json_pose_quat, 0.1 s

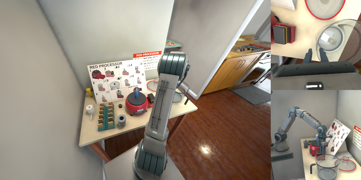R 396 -456 175, 1 -5 -100, 12 -99 5, 26. Base. Camera -3 110 684, 66 -36 -66, -48 -88 0
{"arm": {"position": [0.396, -0.456, 0.175], "rotation": [0.023, 0.998, 0.058, 0.006], "gripper": 0.026}, "base": [0.000, 0.000, 0.000]}

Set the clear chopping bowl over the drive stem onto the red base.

{"arm": {"position": [0.390, -0.462, 0.166], "rotation": [0.026, 0.998, 0.058, 0.003]}}
